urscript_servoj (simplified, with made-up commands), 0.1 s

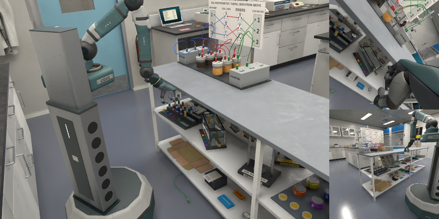R joints 51 46 136 -41 -17, 319 -319 789, -11 -15 -98, 79 -61 0, 15, tips 18 25 107, 17 68 107, 6 43 74. Torso joints 661. Base. Camera -797 -1131 1437, 71 55 -44, 58 -81 -8
servoj([0.8986, 0.8070, 2.3733, -0.7087, -0.3017])
rq_move(214)
set_thumb([0.018, 0.025, 0.107])
set_index([0.017, 0.068, 0.107])
set_middle([0.006, 0.043, 0.074])
set_torso([0.661])
set_base([0.000, 0.000, 0.0000])

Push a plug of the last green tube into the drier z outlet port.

servoj([0.8987, 0.7886, 2.3811, -0.6984, -0.3017])
set_thumb([0.017, 0.025, 0.107])
set_index([0.018, 0.068, 0.107])
set_torso([0.637])
